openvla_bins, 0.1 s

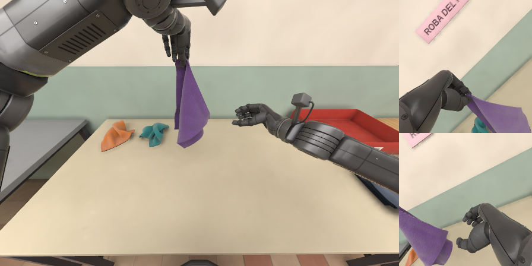R 134 -56 466, -83 6 55, 36 -70 62, 42, tips 15 18 125, 21 75 125, 4 76 126, -13 76 122, -27 78 109. L -46 -212 386, 0 42 91, -18 89 -42, 0, tips 15 -40 125, 21 -52 126, 4 -49 125, -13 -47 121, -28 -49 109. Base. Head 0 34. Camera 539, 0 -77 -64

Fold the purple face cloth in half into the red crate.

129 132 129 125 126 137 112 128 128 128 128 128 128 128 128 128 128 128 128 128 128 128 128 128 128 128 128 128 1 128 128 128 128 128 128 128 128 128 128 128 128 128 128 128 128 128 128 128 128
